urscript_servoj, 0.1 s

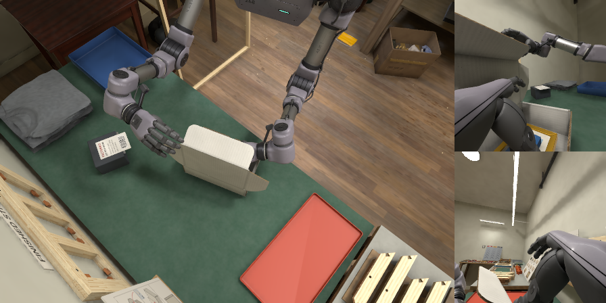R joints 38 10 83 94 -75 -28, 620 -80 307, -5 88 -48, 54 43 73, 81, tips 13 -5 123, 25 92 125, 5 92 125, -15 92 122, -37 89 109. L joints 14 -4 99 63 -83 -28, 499 20 109, -15 -69 -71, -66 61 -44, 96, tips 16 38 106, 29 -132 104, 5 -133 105, -19 -133 101, -45 -125 82. Torso joints 478. Base. Camera 935 187 1047, -41 -14 -90, -39 92 3
servoj([0.6685, 0.1698, 1.4546, 1.6327, -1.3138, -0.4951]) # right
rq_move(39) # right
set_thumb([0.013, -0.005, 0.123]) # right
set_index([0.025, 0.092, 0.125]) # right
set_middle([0.005, 0.092, 0.125]) # right
set_ring([-0.015, 0.092, 0.122]) # right
set_little([-0.037, 0.089, 0.109]) # right
servoj([0.2421, -0.0742, 1.7277, 1.0993, -1.4441, -0.4904]) # left
rq_move(0) # left
set_thumb([0.016, 0.038, 0.106]) # left
set_index([0.029, -0.132, 0.104]) # left
set_middle([0.005, -0.133, 0.105]) # left
set_ring([-0.019, -0.133, 0.101]) # left
set_little([-0.045, -0.125, 0.082]) # left
set_torso([0.478])
set_base([0.000, 0.000, 0.0000])

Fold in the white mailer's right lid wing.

servoj([0.6787, 0.1902, 1.3941, 1.5832, -1.2708, -0.3743]) # right
rq_move(54) # right
set_thumb([0.014, 0.001, 0.124]) # right
set_index([0.024, 0.092, 0.125]) # right
servoj([0.2281, -0.0718, 1.7278, 1.1150, -1.4260, -0.5069]) # left
rq_move(1) # left
set_thumb([0.014, 0.043, 0.103]) # left
set_little([-0.045, -0.125, 0.081]) # left
